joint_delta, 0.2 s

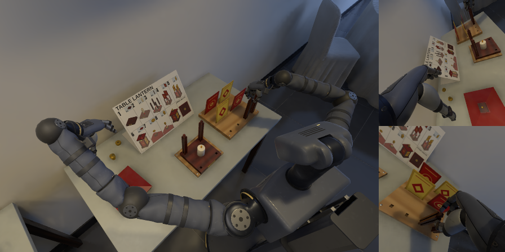R joints 102 70 -83 117 80 -73 36, 511 -276 993, 0 0 -100, 97 23 0, 13, tips 15 27 123, 16 67 125, 6 43 73, -10 41 65, -21 39 59. L joints 106 54 -53 42 94 -113 -55, 540 490 1146, 0 0 -100, -57 82 0, 96, tips 15 12 123, 21 -106 124, 4 -106 125, -13 -107 122, -28 -104 102. Torso joints 582. Base. Camera 8 435 1795, 52 -32 -79, -53 -85 0

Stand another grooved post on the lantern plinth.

R480505492509480519509498t500502500i500497499m500500500r500500500l500500500 L500500500499500500499500 B500500500
